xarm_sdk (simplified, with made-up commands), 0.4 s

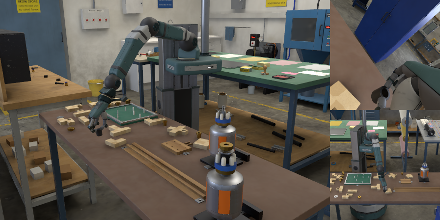R 427 -603 64, -1 -1 -100, 52 -85 0, 11, tips 18 28 106, 18 65 108, 6 44 63. Base. Camera 1783 -755 569, -90 32 -29, 34 94 -2
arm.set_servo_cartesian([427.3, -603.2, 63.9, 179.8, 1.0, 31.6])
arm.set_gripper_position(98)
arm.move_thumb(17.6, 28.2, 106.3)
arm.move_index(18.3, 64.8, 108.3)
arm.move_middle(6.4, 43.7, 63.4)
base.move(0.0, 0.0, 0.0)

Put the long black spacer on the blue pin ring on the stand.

arm.set_servo_cartesian([487.0, -535.0, 115.7, 180.0, 0.9, 38.6])
arm.set_gripper_position(0)
arm.move_thumb(17.3, 33.6, 103.8)
arm.move_index(18.7, 57.3, 104.9)
arm.move_middle(6.4, 44.8, 62.7)
